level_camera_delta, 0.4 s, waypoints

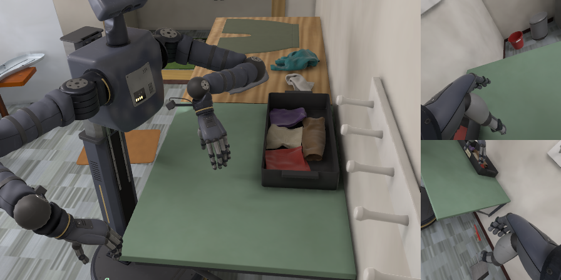R -320 818 757, 0 100 0, 91 0 42, 49, tips 15 15 124, 21 79 125, 4 79 125, -13 80 122, -28 82 110. L -53 849 1187, 1 100 1, -37 0 93, 96, tips 15 12 123, 22 -106 124, 4 -106 125, -13 -107 122, -28 -104 103. Base. Camera 1019, -3 55 83, 100 6 0

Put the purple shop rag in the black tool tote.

done
